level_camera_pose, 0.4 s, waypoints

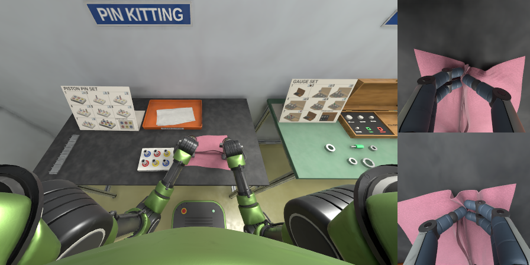R 163 779 335, 0 100 0, -11 0 -99, 0, tips 0 -3 141, 12 9 144, -12 9 144. L -42 780 350, 0 100 0, 8 0 100, 0, tips 0 6 141, 12 -9 144, -12 -8 143. Base. Head 0 57. Camera 1655, 0 84 54, 100 0 0
R541695334500600500489500401000t500500500i500500500m500500500 L489695338500600500508500600000t500500500i500500500m500500500 B500500500 E500500

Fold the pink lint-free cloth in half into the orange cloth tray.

R541693334500600500489500401000t500514493i500486494m500487495 L489693338t500485493i500514494m500513495
